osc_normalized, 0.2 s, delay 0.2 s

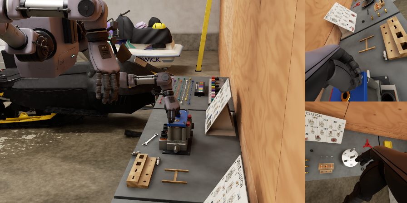R 377 -456 1452, -40 23 -89, 71 -54 -46, 96, tips 15 -12 123, 26 105 124, 5 106 125, -16 106 122, -40 102 103. L 485 394 990, 1 1 -100, -43 90 1, 5, tips 13 -37 124, 22 -59 125, 5 -55 124, -12 -43 56, -28 -40 51. Base. Camera 692 -1421 1753, -16 93 -33, 99 16 -2

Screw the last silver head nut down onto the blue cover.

[0.000, 0.000, 0.000, 0.000, 0.000, 0.000, -1.00, 0.000, 0.000, 0.000, 0.000, 0.000, 0.000, 0.000, 0.000, 0.000, 0.000, 0.000, 0.000, 0.000, 0.000, 0.000, 0.000, -0.005, 0.001, -0.010, -0.001, -0.391, 0.86, -0.001, 0.025, 0.006, 0.000, -0.019, 0.006, 0.000, -0.016, 0.002, 0.000, 0.000, 0.000, 0.000, 0.000, 0.000, 0.000, 0.000, 0.000]
